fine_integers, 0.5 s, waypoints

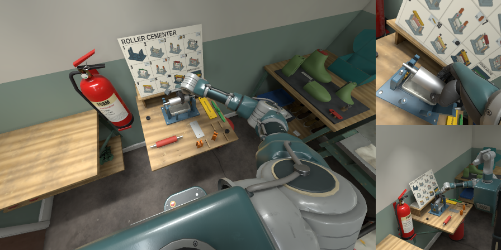R 624 -152 119, 0 0 -100, 100 6 0, 37, tips 16 20 124, 21 72 125, 4 72 125, -12 73 121, -27 69 109. Base. Head -19 59. Camera 119 -26 689, 48 -16 -86, -32 -95 0
62376,-15204,11899,-21492,-22901,-49,3702,1586,2019,12431,2052,7216,12542,387,7227,12541,-1226,7252,12141,-2666,6864,10870,0,0,0,-3282,10326

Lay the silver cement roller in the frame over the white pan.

62369,-15232,8273,-21514,-22894,-59,2241,1545,5123,11433,2077,5500,12144,424,6302,12250,-1258,6925,12118,-2729,6762,10898,6,1,0,-3276,10323
